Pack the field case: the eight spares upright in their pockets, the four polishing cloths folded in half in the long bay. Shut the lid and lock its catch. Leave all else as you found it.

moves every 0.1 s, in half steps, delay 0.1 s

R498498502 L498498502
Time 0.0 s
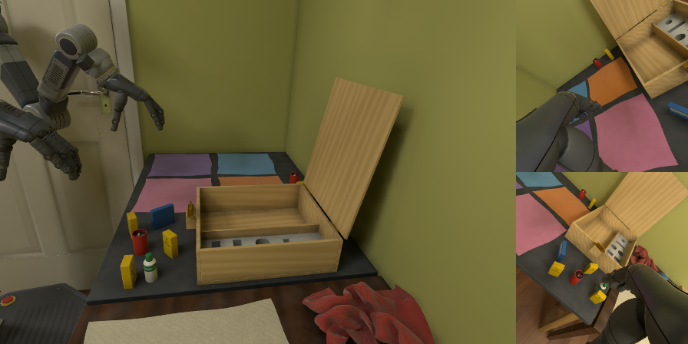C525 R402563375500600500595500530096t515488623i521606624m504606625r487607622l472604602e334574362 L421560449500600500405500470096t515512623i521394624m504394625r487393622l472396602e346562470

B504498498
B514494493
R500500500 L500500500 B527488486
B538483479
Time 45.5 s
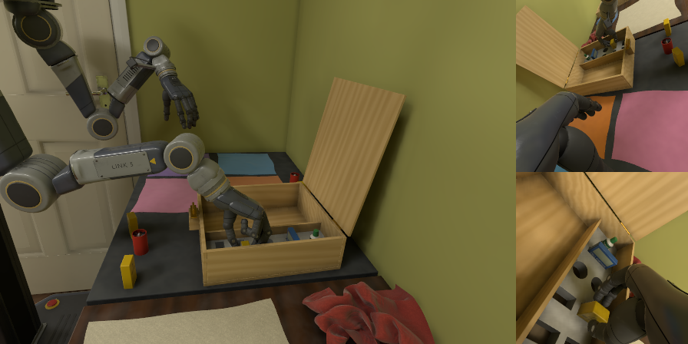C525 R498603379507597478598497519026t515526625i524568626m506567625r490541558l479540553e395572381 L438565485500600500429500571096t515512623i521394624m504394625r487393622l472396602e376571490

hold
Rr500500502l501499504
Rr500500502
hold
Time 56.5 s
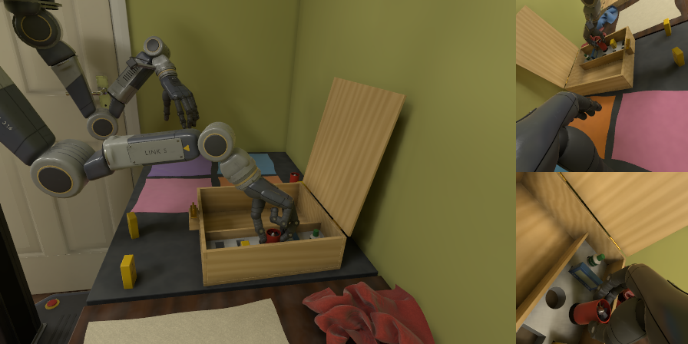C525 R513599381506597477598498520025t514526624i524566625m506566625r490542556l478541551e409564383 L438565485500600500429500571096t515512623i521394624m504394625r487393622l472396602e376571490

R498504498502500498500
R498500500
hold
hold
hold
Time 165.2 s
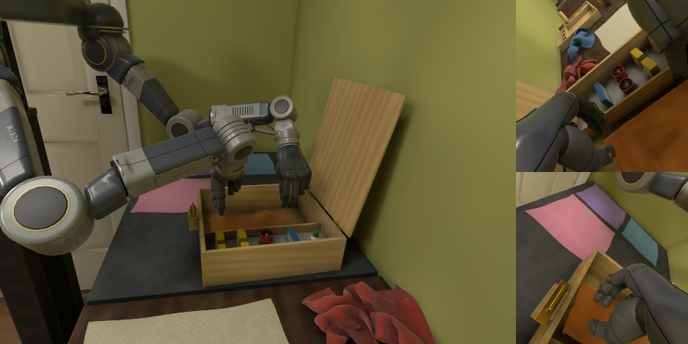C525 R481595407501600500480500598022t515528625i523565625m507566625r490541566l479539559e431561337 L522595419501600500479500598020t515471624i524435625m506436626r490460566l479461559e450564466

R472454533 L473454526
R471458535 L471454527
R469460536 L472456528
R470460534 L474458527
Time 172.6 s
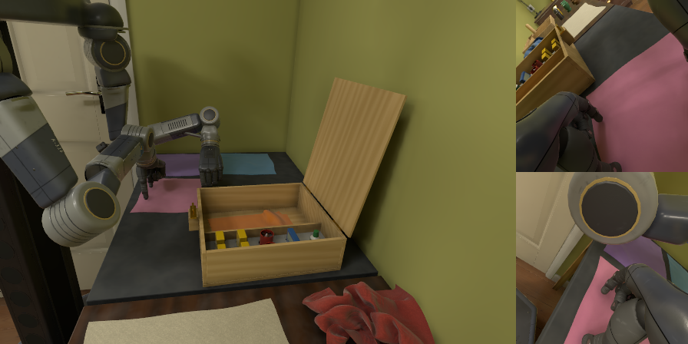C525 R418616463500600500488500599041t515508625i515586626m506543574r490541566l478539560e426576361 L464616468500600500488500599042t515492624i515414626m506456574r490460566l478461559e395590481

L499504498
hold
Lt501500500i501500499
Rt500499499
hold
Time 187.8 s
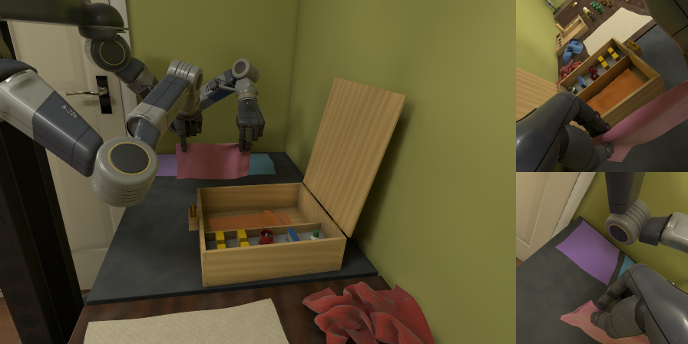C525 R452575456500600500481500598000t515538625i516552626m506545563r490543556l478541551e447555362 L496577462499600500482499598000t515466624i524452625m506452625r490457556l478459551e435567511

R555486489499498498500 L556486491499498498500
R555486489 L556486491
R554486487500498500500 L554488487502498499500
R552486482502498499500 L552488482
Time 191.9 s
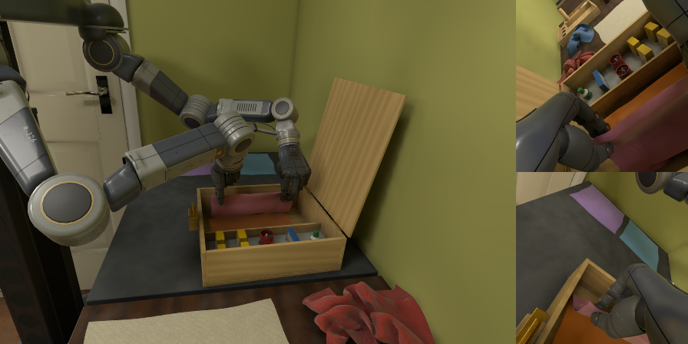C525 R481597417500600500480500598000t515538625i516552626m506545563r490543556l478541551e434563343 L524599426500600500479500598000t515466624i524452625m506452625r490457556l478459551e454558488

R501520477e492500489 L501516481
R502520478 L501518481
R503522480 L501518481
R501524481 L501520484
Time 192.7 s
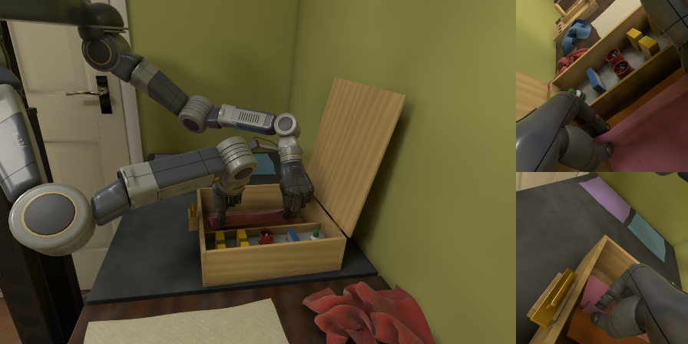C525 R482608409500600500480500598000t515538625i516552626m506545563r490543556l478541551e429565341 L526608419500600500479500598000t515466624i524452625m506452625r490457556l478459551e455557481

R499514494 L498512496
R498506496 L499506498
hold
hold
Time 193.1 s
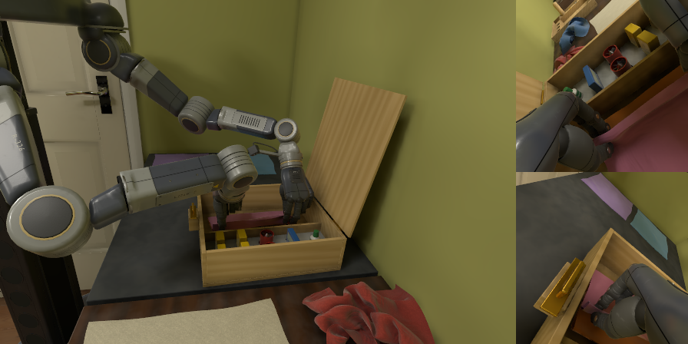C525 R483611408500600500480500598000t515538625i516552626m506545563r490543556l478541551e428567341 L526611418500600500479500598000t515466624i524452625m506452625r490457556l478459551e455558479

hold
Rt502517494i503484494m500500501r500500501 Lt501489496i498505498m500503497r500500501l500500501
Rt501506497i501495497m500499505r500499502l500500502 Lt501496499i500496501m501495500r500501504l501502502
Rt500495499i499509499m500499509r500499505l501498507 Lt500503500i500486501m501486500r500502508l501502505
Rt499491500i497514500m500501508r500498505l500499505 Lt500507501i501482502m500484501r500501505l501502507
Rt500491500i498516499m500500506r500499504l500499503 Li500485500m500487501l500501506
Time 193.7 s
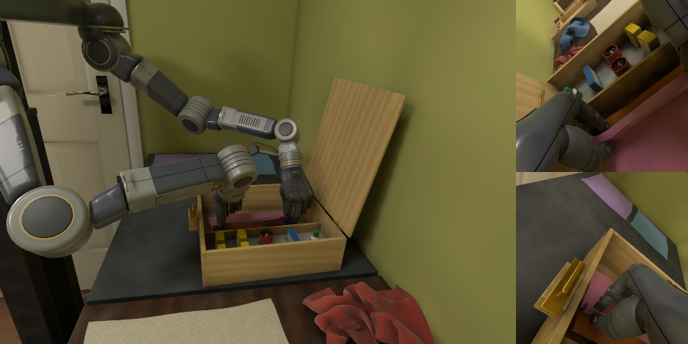C525 R483611408500600500480500598000t515536624i517552626m506544567r490542558l478541553e428567341 L526611418500600500479500598002t515464623i524448626m506447624r490459560l479460553e455558479

Rt500493500i499510499m500500502l500500502 Li500493500m500494501r500500502
Rt500498500i499503500m500499501r500500502 Li500499499
Rm500499501r500500502 Lr500500502l500500501
Ri500499501r500500502l500500501 Lr500500502
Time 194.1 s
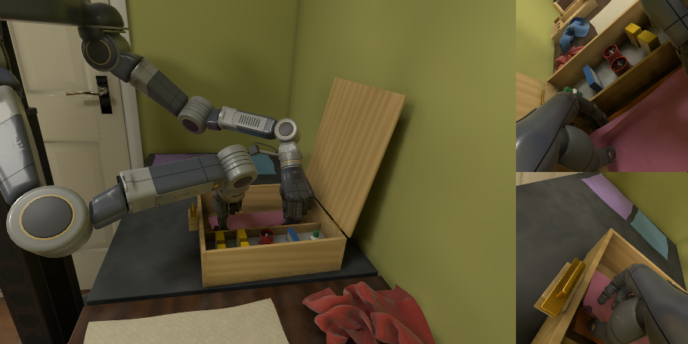C525 R483611408500600500480500598012t515528624i515566625m506544573r490541563l478540558e428567341 L526611418500600500479500598023t515472624i524434626m506435626r490459564l478461559e455558479

Rm500500501r500500502
hold
Rr500499501l501499501 Lr500501501
R497494499r500499501 L497494499
R499486498 L495484498
R500476496 L495472496e507488505
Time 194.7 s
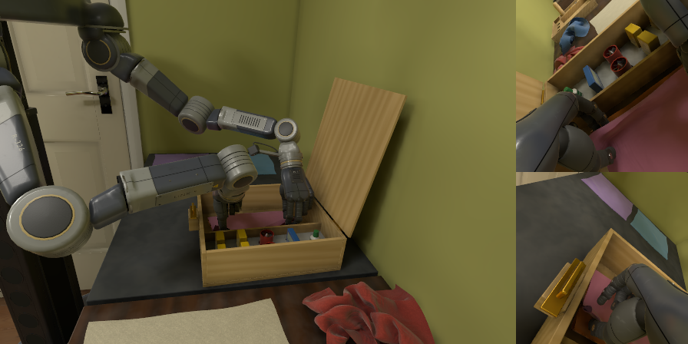C525 R482610408500600500480500598011t515528625i515565626m506544574r490541565l479539559e428567341 L526611418500600500479500598023t515472624i524435625m506434626r490460566l478461559e455558479

R499466494 L497464495
R499460494 L498456496
R499458494 L497454499
R499456498 L498454501
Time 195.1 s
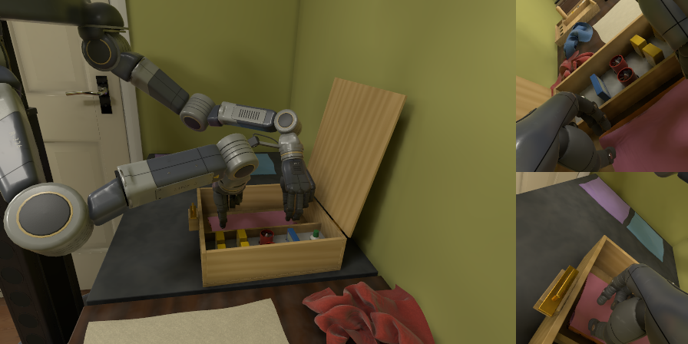C525 R483604406500600500479500598011t515528625i515565626m506544574r490540566l479539560e429565339 L526603417500600500479500598023t515472624i524435625m506434626r490460566l478461559e457556481

R498458501 L497454504
R497458504e517480493 L496456509
R497458506 L494460519
R497458506 L492464527
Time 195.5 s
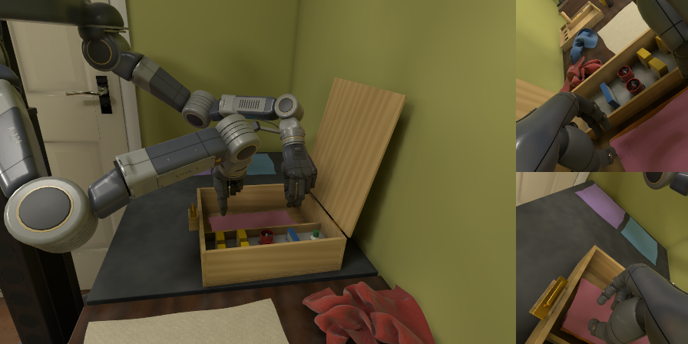C525 R483595406500600500480500598011t515528625i515565626m506544574r490540566l479539560e432561338 L526594417500600500479500598023t515472624i524435625m506434626r490460566l478461559e458554482

R496458509 L491464530
R496464509 L492470527
R497472508 L494478519
R498482505 L495486512
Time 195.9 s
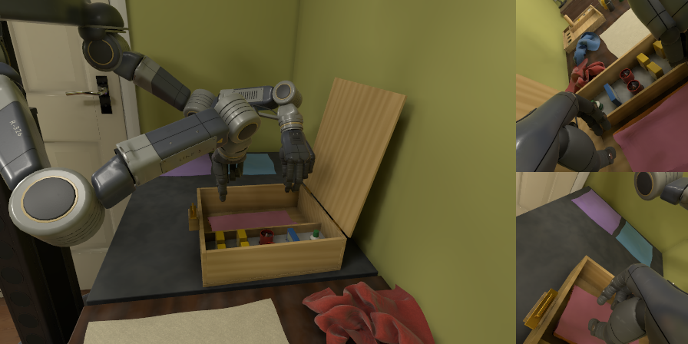C525 R482586408500600500480500598011t515528625i515565626m506544574r490540566l479539560e435558338 L525586423500600500479500598023t515472624i524435625m506434626r490460566l478461559e457553487

hold
hold
R497500499
L498498501
Le507486510
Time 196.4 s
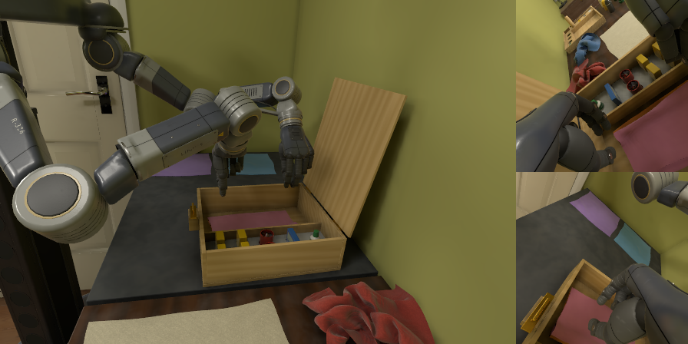C525 R482584409500600500480500598011t515528625i515565626m506544574r490540566l479539560e436557338 L524585425500600500479500598023t515472624i524435625m506434626r490460566l478461559e457553488

Le510476519
Le511470526
Le512470523
Le512466523
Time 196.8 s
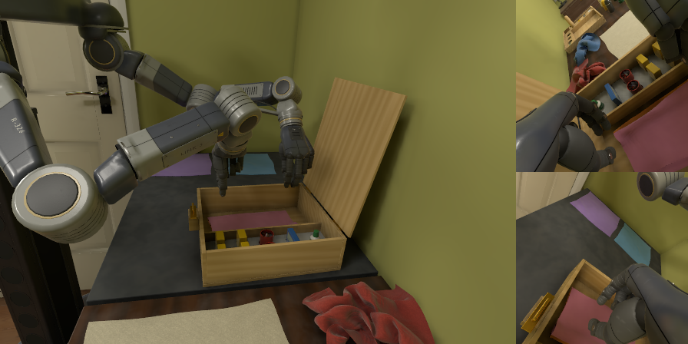C525 R482584408500600500480500598011t515528625i515565626m506544574r490540566l479539560e435557338 L524585425500600500479500598023t515472624i524435625m506434626r490460566l478461559e459549492

Le511464521
Le511464517
Rt500498500i500502500 Lt500502500i500498500m500498500e510464515
R493498499t500490500i500510500 L489498510t500510500i500489500m500489500
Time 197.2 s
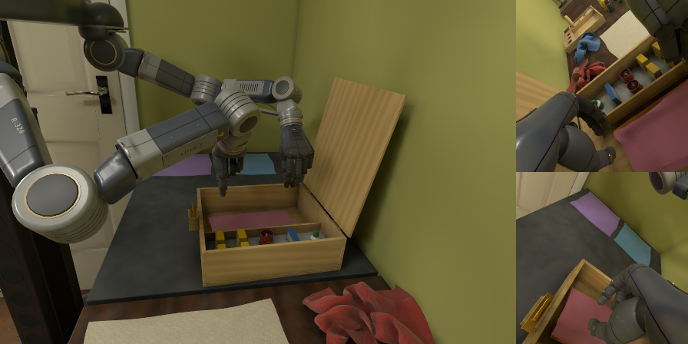C525 R482584408500600500480500598011t515528625i515565626m506544574r490540566l479539560e435557338 L524585425500600500479500598023t515472624i524435625m506435626r490460566l478461559e461542497

R487498500t500482500i500518500 L479500525500498500500t500518500i500481500m500481500
R478496500t500482500i499518500 L464502539t500518500i500482500m500482500e478510548
R469496501 L453500552500498500500
R466496500 L447500559500496500500
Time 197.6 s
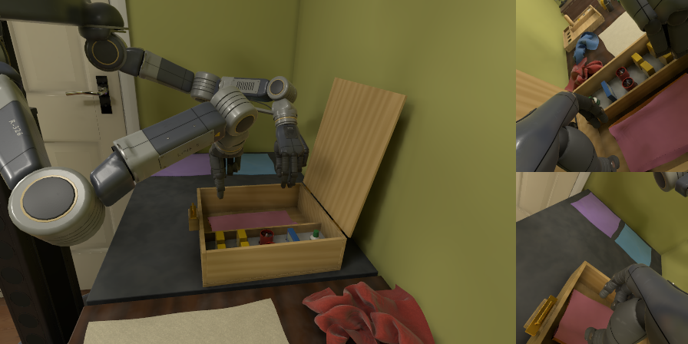C525 R480584408500600500480500598034t515513625i515581626m506544574r490540566l479539560e434558337 L520585430500600500478500598054t515487625i524418626m507418626r490460566l478461559e458541505

R466494500i500502500 L447500559500496500500
R466494500500502500500 L449502558500496500500
R467496497e483506489 L449502558501496502500e451514553
R467496497 L449504558501496502500e449512549
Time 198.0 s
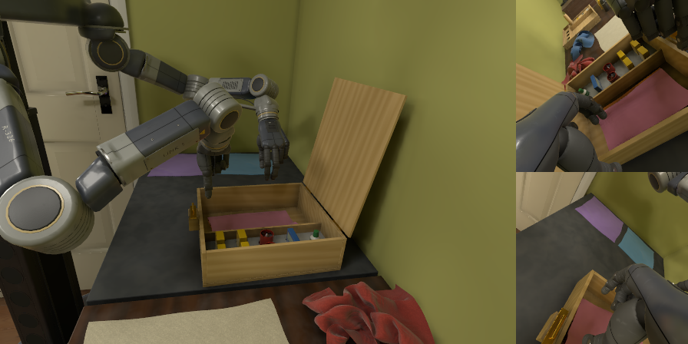C525 R473583408500600500480500598042t515508625i515586626m506544574r490540566l479539560e430561336 L509585443501600500475500597064t515493624i524414626m507414626r490460566l478461559e448545519

R468496499 L448508556501496502500e445516545
R467498502 L447514555500496500500e439522539
R467500502 L446520553500496500500e436524533
R467502502500502500500 L447524550501494502500e433526528
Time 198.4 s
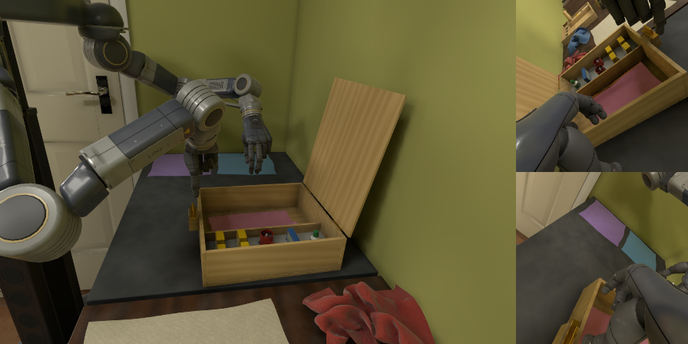C525 R466582408500600500480500598042t515507625i515586626m506544574r490540566l479539560e426563334 L498587455501600500472500596064t515493624i524414626m507414626r490460566l478461559e435549530

R467502502 L447528546501494502500e432524525
R467502502 L447530546500494500500e429522519
R467504502 L447530546500494500500e425522517
R466506504 L447530546501494502500
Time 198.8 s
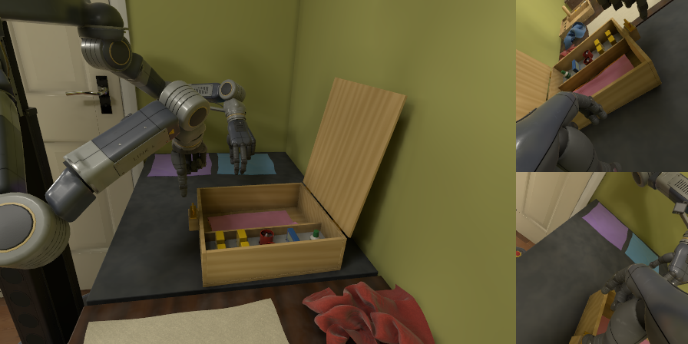C525 R459583409500600500481500598042t515507625i515586626m506544574r490540566l479539560e422566333 L487594466501600500468500595064t515493624i524414626m507414626r490460566l478461559e418555535

R469508505 L448532548501494502500
R469508505 L447530546500494500500
R469508505 L445528547500496500500
R469508505500502500500 L444526548501496502500
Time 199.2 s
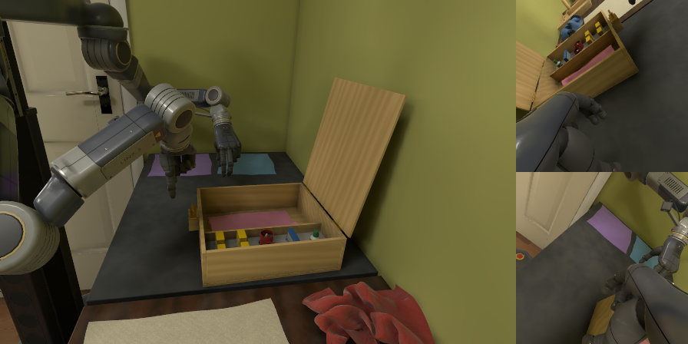C525 R452584410500600500481500598042t515507625i515586626m506544574r490540566l479539560e418569333 L475601477500600500463501593064t515493624i524414626m507414626r490460566l478461559e400560537

R469510505 L444524548501494502500e423500495
R469510505 L444520548500494500500e422496493
R469508505 L443516546500496500500e429462515
R471508504 L447514541500496500500e453396556
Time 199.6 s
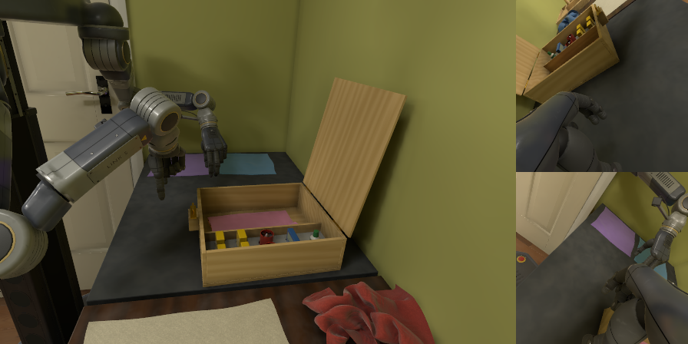C525 R446587411500600500482500598042t515507625i515586626m506544574r490540566l479539560e412573334 L463606487500600500459501591064t515493624i524414626m507414626r490460566l478461559e382561535

R498498501 L498498501500500500500
hold
L499500498
hold
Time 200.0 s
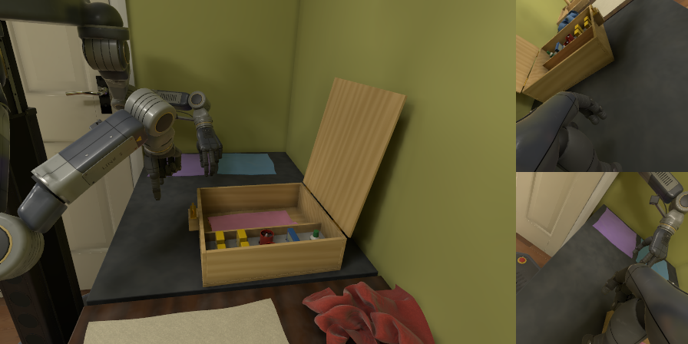C525 R444587412500600500482500598042t515507625i515586626m506544574r490540566l479539560e411573335 L461607489501600499459501591064t515493624i524414626m507414626r490460566l478461559e379559536

hold
R497502511t500501500 L513500502500498500500t500498500i500501500m500502500
R495506525500502500500t500509500i500492500 L528500506500496500500t500489500i500510500m500510500
R492510540500504500500t500511500i500490500 L546502510500494500500t500493500i500508500m500508500
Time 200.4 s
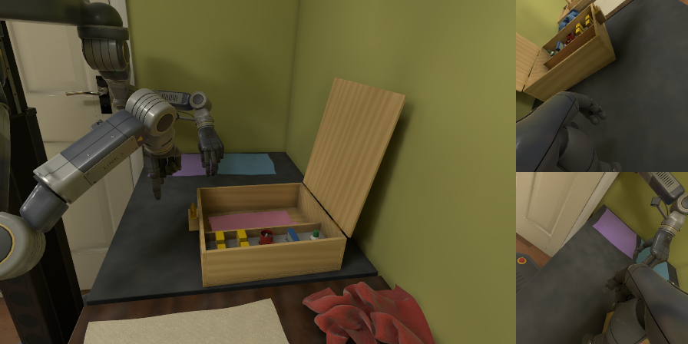C525 R444587413500600500482500598041t515508625i515586626m506544574r490540566l479539560e412574335 L463607489501600499458501591063t515492624i524414626m507415626r490460566l478461559e380559536

R490512550500506500500t500510500i500490500 L557502513500492500500i499502500m500502500r500500499
R490514555500506500500t500509500i500493500 L561502513502490499500t500499500i500503500m500503500r500499500
R490514555502506499500t500502500i500493500 L561500513502490499500t500497500i500505500m500504500
R488512554502506499500t500502500 L561500513502492499500t500496500i500505500
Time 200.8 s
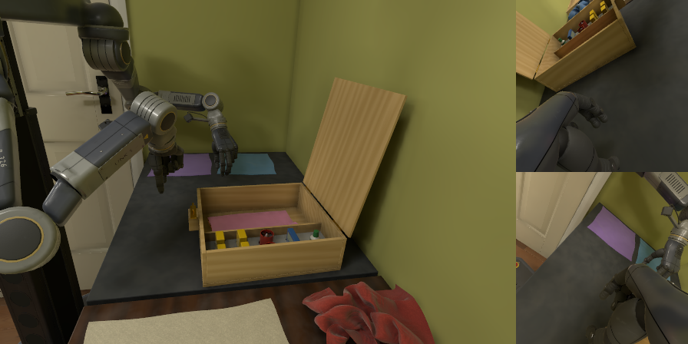C525 R442590425500600499486501599024t515520625i515575626m506544574r490540566l479539560e415575340 L475608492500600499453501588049t515485625i524421626m507422626r490460566l478461559e390560537

R487512552502506499500i500496499 L560500511502492499500t500499500i500501500m500501500e555490505
R489514553502506499500t501508498i501491498m500500499r500500499l500500499 L560502511502490499500t500493499i499503499m500504499r500500499l501499499e554488503
R490512550502506499500t500503500i500499500m499500500r500500501l500501500 L560502511502490499500t500498500i500501500m500501500r500501500l501500500e549490499
R490508541500506500500m500500501l500501500 L548500509t500495499i500503499m500503499r500500499e541494497
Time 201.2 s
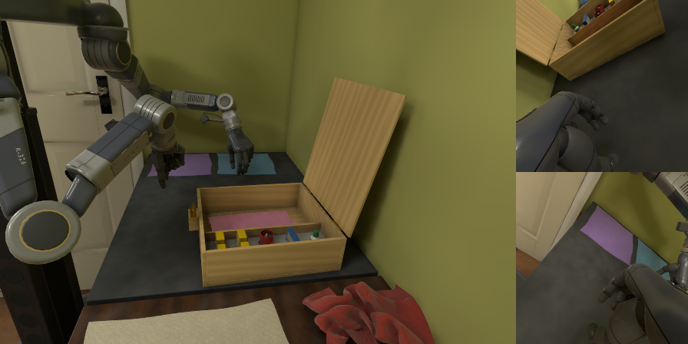C525 R440593437500600500491500600016t515524624i515567625m506544574r490540565l479539559e419576347 L489608495500600500447500585039t515480624i523426625m506426625r490459566l479461559e402558538

R493506529m500500501r500500501l500500501 L532498506499496498500t500501500i500499500m500499500r500500501e529494499
R496504514502502499500t500499500 L515498503i500499500e513498500
R497500504
L497498499502500499500
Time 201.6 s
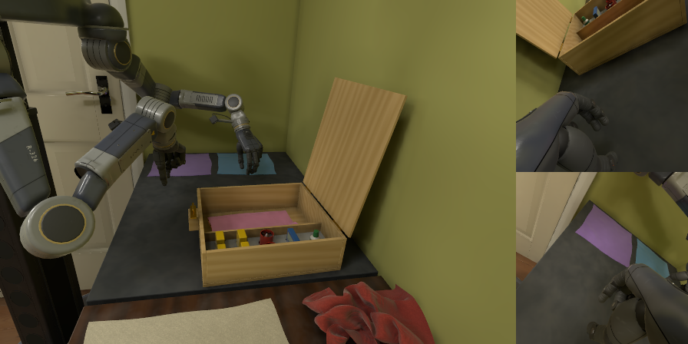C525 R439595442500600500493500600018t515523625i515570626m506543575r490540566l479539560e421576351 L496608496500600500445500583039t515480624i524426625m506426625r490459566l479461559e409557538

hold
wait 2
R498500496 L498500496
hold
R498500496
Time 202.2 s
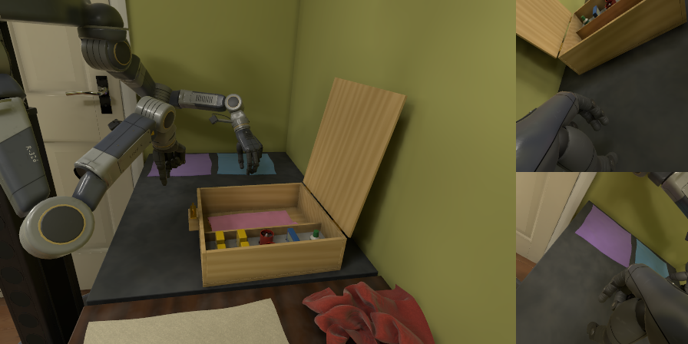C525 R439595442500600500493500600018t515523624i515570626m506543575r490540566l479539560e421576351 L496609496500600500445500583039t515480624i524426625m506426625r490459566l479461559e409557538

hold
hold
hold
Le499520485
Le498540470
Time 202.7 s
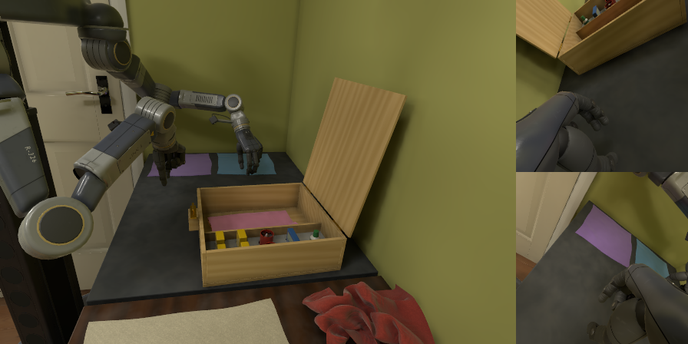C525 R439595442500600500493500600018t515523624i515570626m506543575r490540566l479539560e421576350 L496609496500600500445500583039t515480624i524426625m506426625r490459566l479461559e409557538

Le498546462
Le500542462
Le503538462
hold
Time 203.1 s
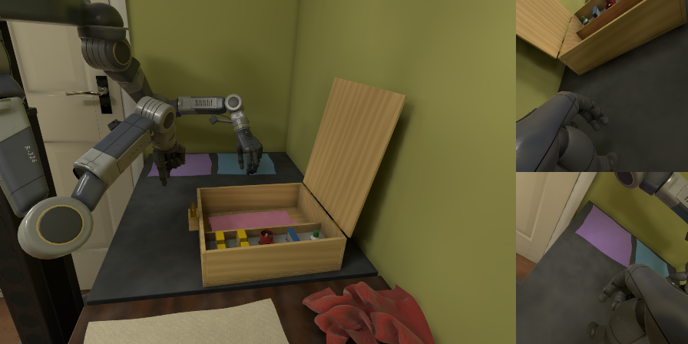C525 R439595442500600500493500600018t515523624i515570626m506543575r490540566l479539560e421576350 L496609496500600500445500583039t515480624i524426625m506426625r490459566l479461559e408566530

hold
hold
R498502513 L499498503500498500500
R497506529500502500500 L500500509
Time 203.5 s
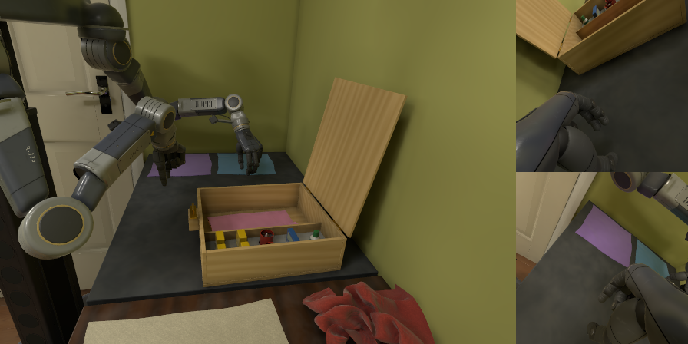C525 R439595442500600500493500600018t515523624i515570626m506543575r490540566l479539560e421576350 L496609496500600500444500583039t515480624i524426625m506426625r490459566l479461559e408569527

R496510545500504500500 L499500516500498500500
R494512557499504498500 L500500521500498500500
R492514563500504500500 L500500522500496500500
R494514562502504499500 L500502522
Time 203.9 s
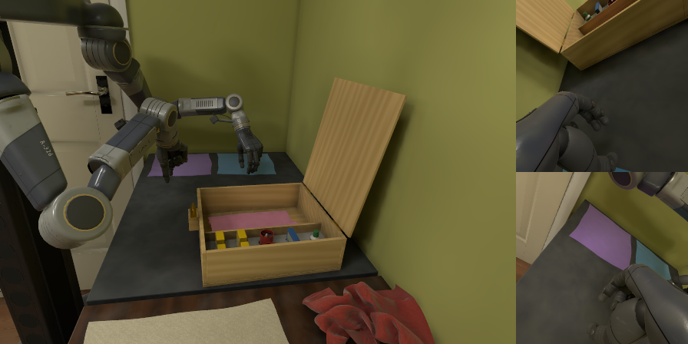C525 R439597453500600499496501600018t515523624i515570626m506543575r490540566l479539560e426575357 L496609500500600500443500582039t515480624i524426625m506426625r490459566l479461559e408568528

R495514559502504499500e526488541 L498502522500498500500
R495514559502504499500 L500500521502496499500
R494514562502504499500 L500500522
R494514562502506499500 L500500522500496500500
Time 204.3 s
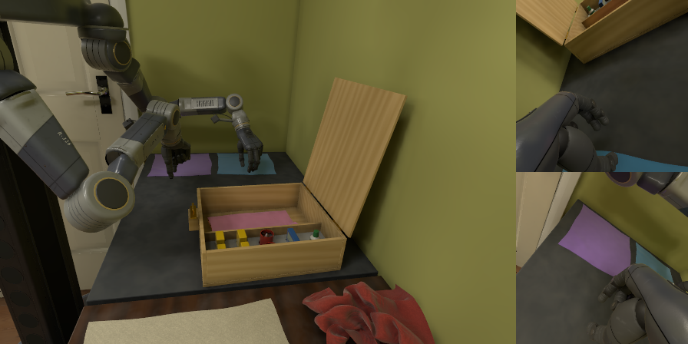C525 R438601467500600500499500600018t515523624i515570626m506543575r490540566l479539560e431573367 L497610505500600501441500581039t515480624i524426625m506426625r490459566l479461559e408568528

R494512562 L500500522
R494514562502504499500 L500502522500498500500
R494514562502504499500 L500502521500496500500
R493514560502504499500 L500500521
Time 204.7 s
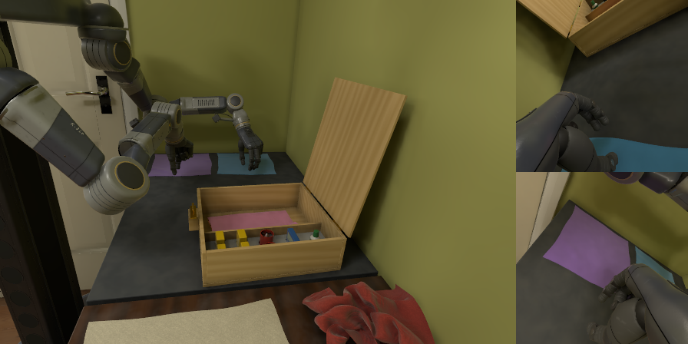C525 R437604481500600500502500600018t515523624i515570626m506543575r490540566l479539560e434570378 L497610511500600500439500579039t515480624i524426625m506426625r490459566l479461559e408567529

R496512561502506499500 L500500522502496499500
R493514560 L500500522
R491516561500504500500e502476555 L500504521500496500500
R489516560500506500500 L500508518
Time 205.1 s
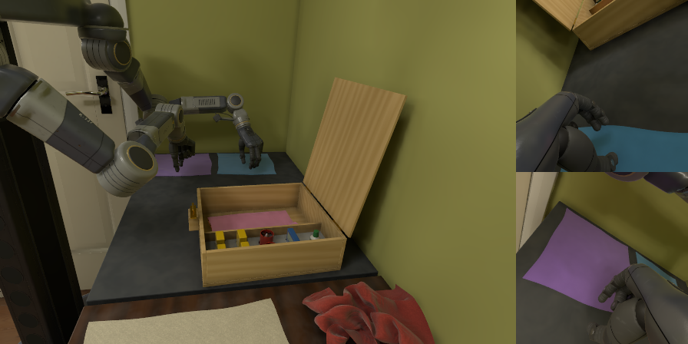C525 R436608495500600500505500600018t515523624i515570626m506543575r490540566l479539560e435567390 L497611516500600500437500578039t515480624i524426625m506426625r490459566l479461559e408567530

R488518558 L499512512
R489522553502504499500 L498516505
R493526533 L498516501
R495526512 L497512499
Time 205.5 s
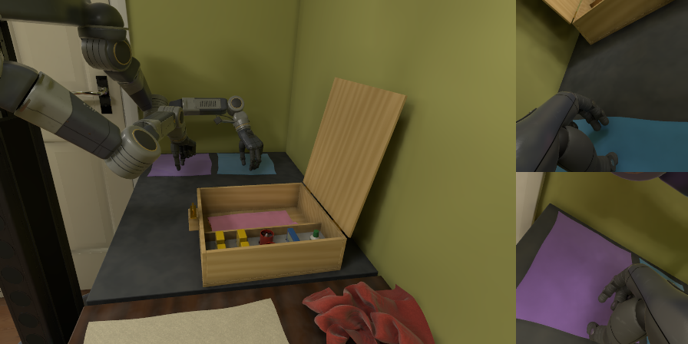C525 R434613508499600499509501600018t515523624i515570626m506543575r490540566l479539560e433562403 L498614519500600500436500577039t515480624i524426625m506426625r490459566l479461559e408566529

R497516499
hold
R499500498
hold
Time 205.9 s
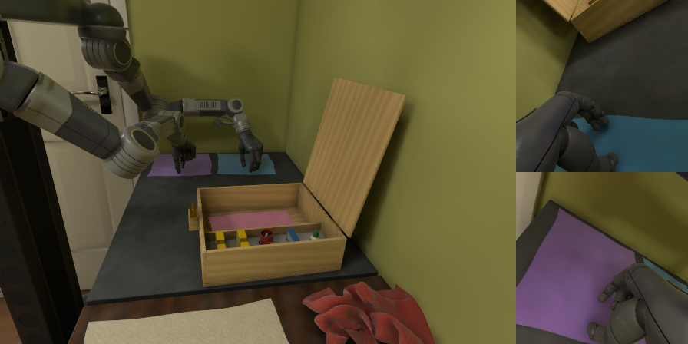C525 R434616509500600500509500600018t515523624i515570626m506543575r490540566l479539560e432563404 L498616519500600500436500577039t515480624i524426625m506426625r490459566l479461559e408567529

hold
R498502496 L499502498
R498506496 L499504498
R499506498 L499506498
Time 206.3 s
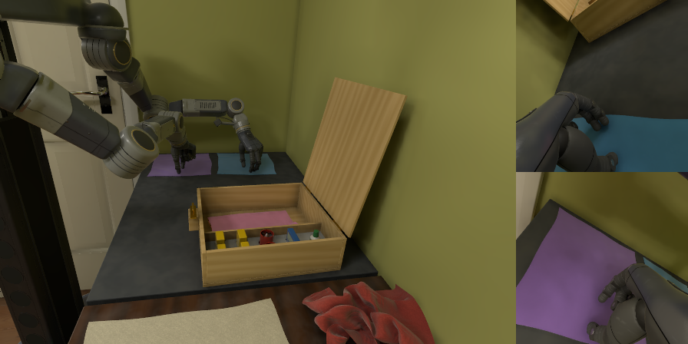C525 R434616508500600500509500600018t515523624i515570626m506543575r490540566l479539560e432563404 L498616519500600500436500577039t515480624i524426625m506426625r490459566l479461559e408567529

R497506499 L497506499
hold
Ri500501500
hold
Lt500501500
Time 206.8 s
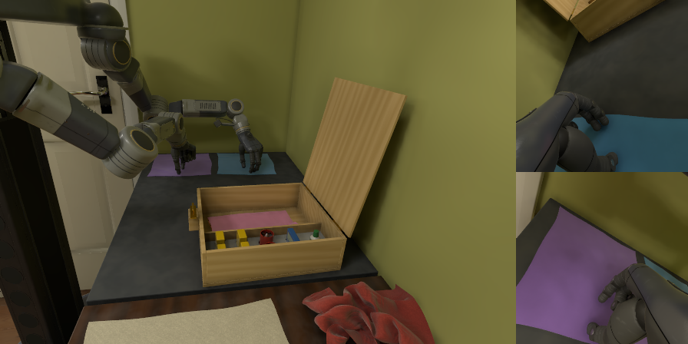C525 R434617509500600500509500600018t515523624i515570626m506543575r490540566l479539560e432563405 L498617519500600500436500577039t515480624i524426625m506426625r490459566l479461559e408567529

Rt500501500
R500504491 L499504494
R502504486 L500504487m500499501
R501504477 L500502479t500501501i500499501
R504504469i500499499 L501502472
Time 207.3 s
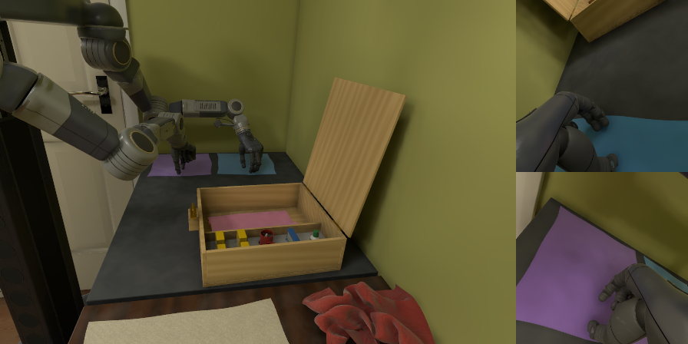C525 R434617507500600500509500600017t515526624i515572626m506543575r490540566l479539560e432564403 L498617518501600500436500577040t514482624i523428625m506427625r490459566l479461559e408568528

R505504466t500497501 L501504468t501499500i501496501
R505504466 L501504468t502497500m500497501
R503504467t499495501 L501504468t502496500i501495501e501502497
R503504467t499493501 L501504468500500500500t502496500i501494501
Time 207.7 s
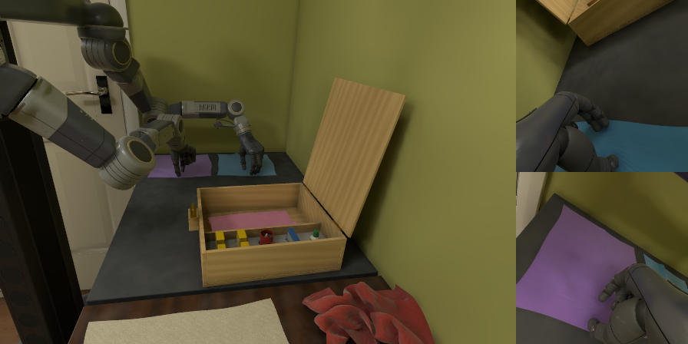C525 R435617501500600501509499600013t516528624i515570625m506543575r490540566l479539560e432566398 L499617513500600500436500577040t514483625i523429625m506427625r490459566l479461559e408569527

R503504467t499492501e506508472 L501504468m500496501
R503504467t498491501 L503504467i501494500
R505504466t498490501 L503504467t501497499i501493500m500496500
R503504467 L502504470t501497499
